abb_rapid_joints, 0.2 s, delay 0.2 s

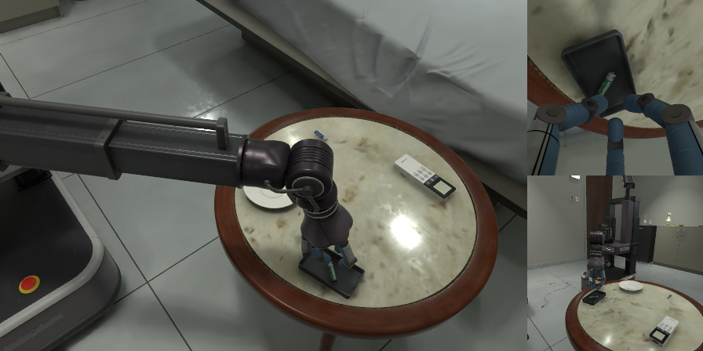R joints -41 177 177 0 -73 -15, 708 564 488, 23 19 -96, 53 80 29, 21, tips 0 -18 147, 16 9 147, -16 9 147. Torso joints 243. Camera 901 212 1151, -50 43 -75, 65 76 1
MoveAbsJ [-40.6,177.1,177.0,-0.1,-72.8,-15.0], vmax, fine, tool0;
g_MoveTo 20.6;
Set_thumb [0.0,-18.0,146.8];
Set_index [16.1,9.5,147.0];
Set_middle [-15.5,9.5,147.1];
Set_torso [243.5];

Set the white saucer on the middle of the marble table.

MoveAbsJ [-40.7,177.0,177.0,-0.1,-72.8,-14.9], vmax, fine, tool0;
g_MoveTo 113.3;
Set_thumb [0.0,-77.0,146.1];
Set_index [68.4,39.4,145.3];
Set_middle [-67.0,38.9,145.9];
